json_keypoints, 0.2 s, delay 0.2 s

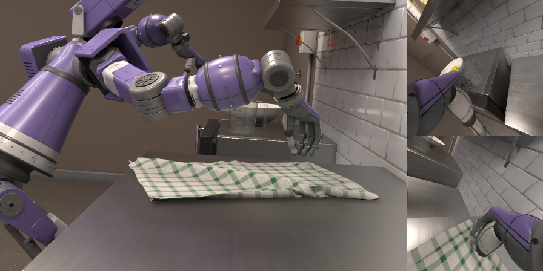R 291 -711 954, 6 0 -100, 100 0 6, 6, tips 16 39 121, 23 63 126, 3 58 124, -13 65 122. L 475 -96 1074, 0 0 -100, -100 0 0, 96, tips 15 12 123, 21 -106 124, 4 -106 125, -13 -107 122. Camera -613 -1390 1144, 66 74 -15, 75 -66 6
{"right": {"points": [283.3, -710.5, 1074.3, 277.7, -710.7, 953.7, 303.8, -710.6, 955.3], "thumb": [15.7, 39.5, 121.2], "index": [22.6, 63.3, 126.4], "middle": [3.5, 57.9, 123.9], "ring": [-12.8, 64.7, 122.1]}, "left": {"points": [475.2, -95.7, 1193.7, 417.1, -95.9, 1073.7, 533.1, -95.7, 1073.7], "thumb": [15.1, 12.0, 123.1], "index": [21.1, -105.7, 124.2], "middle": [4.0, -106.2, 125.3], "ring": [-12.5, -106.9, 121.6]}}

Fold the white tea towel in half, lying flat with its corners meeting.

{"right": {"points": [281.6, -710.5, 1069.1, 261.0, -711.3, 947.3, 319.6, -710.3, 951.5], "thumb": [13.7, 19.0, 122.8], "index": [21.6, 74.1, 126.6], "middle": [3.4, 73.1, 126.0], "ring": [-12.8, 74.1, 121.6]}, "left": {"points": [475.4, -95.7, 1193.6, 417.4, -95.8, 1073.6, 533.4, -95.7, 1073.5]}}
